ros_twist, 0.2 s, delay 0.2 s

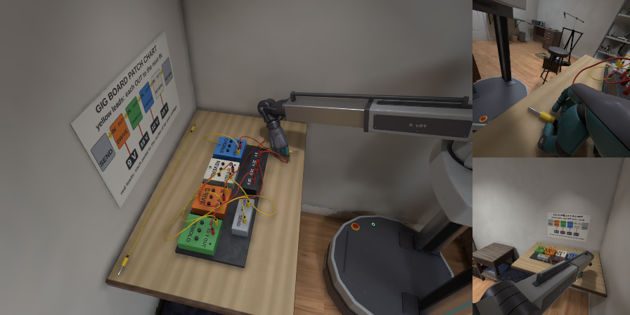R 642 -80 12, -36 -16 -92, -39 92 -1, 9, tips 17 28 104, 17 68 105, 6 36 87, -9 32 79, -18 32 70. Base. Camera 548 820 902, 25 -64 -72, -94 -35 -1

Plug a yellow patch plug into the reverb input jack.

twist: {linear: {x: 0.000, y: -0.002, z: -0.013}, angular: {x: 0.00, y: 0.00, z: 0.00}}
gripper: {position: 0.009}
thumb: {thumb_x: 0.000, thumb_y: 0.000, thumb_z: 0.000}
index: {index_x: 0.000, index_y: 0.000, index_z: 0.000}
middle: {middle_x: 0.000, middle_y: 0.000, middle_z: 0.000}
ring: {ring_x: 0.000, ring_y: 0.000, ring_z: 0.000}
little: {little_x: 0.000, little_y: 0.000, little_z: 0.000}
cmd_vel: {linear: {x: 0.000, y: 0.000}, angular: {z: 0.00}}
